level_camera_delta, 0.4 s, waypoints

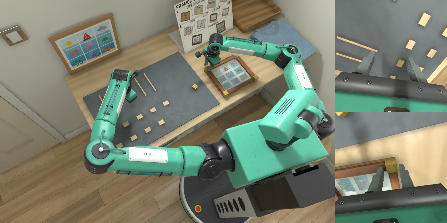R 278 1131 830, 0 100 0, -49 0 87, 34. L -171 1059 554, 1 100 0, 69 -1 -72, 70. Base. Camera 1188, 3 91 42, 100 -3 0

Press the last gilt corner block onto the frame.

R467471449500480500504 L500500500 B500500500
